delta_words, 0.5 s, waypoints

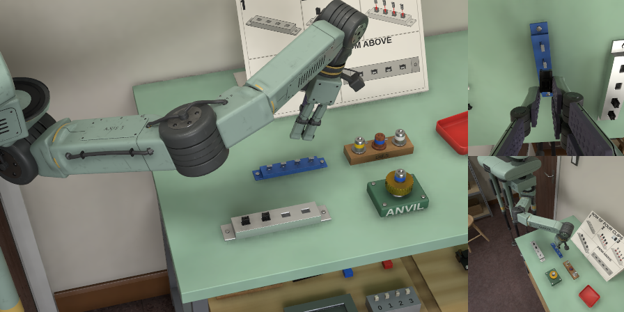R 102 1007 1187, -28 96 -3, 12 0 -99, 13. Base. Camera 1121, -2 67 74, 100 3 0

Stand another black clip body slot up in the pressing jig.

R left 20 near 110 tipnear 7 ccw 55 tipleft 9 close 3 B499500500
